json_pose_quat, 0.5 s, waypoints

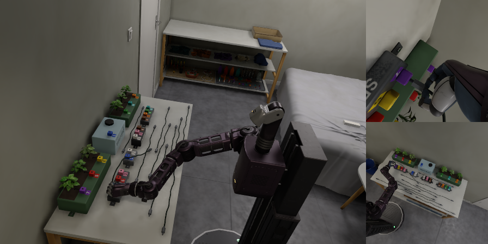R 673 63 86, 74 -63 -22, 65 76 -2, 0, tips 14 28 90, 16 43 92, 5 38 53, -9 36 47, -18 35 42. Base. Camera 359 901 1075, 3 -82 -57, -99 -11 12
{"arm": {"position": [0.673, 0.063, 0.086], "rotation": [0.583, 0.262, 0.735, -0.223], "gripper": 0.000, "thumb": [0.014, 0.028, 0.090], "index": [0.016, 0.043, 0.092], "middle": [0.005, 0.038, 0.053], "ring": [-0.009, 0.036, 0.047], "little": [-0.018, 0.035, 0.042]}, "base": [0.000, 0.000, 0.000]}

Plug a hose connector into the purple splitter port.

{"arm": {"position": [0.674, 0.062, 0.079], "rotation": [0.582, 0.261, 0.737, -0.225], "gripper": 0.001, "thumb": [0.017, 0.045, 0.082], "index": [0.020, 0.026, 0.080], "ring": [-0.009, 0.035, 0.047], "little": [-0.018, 0.034, 0.043]}}
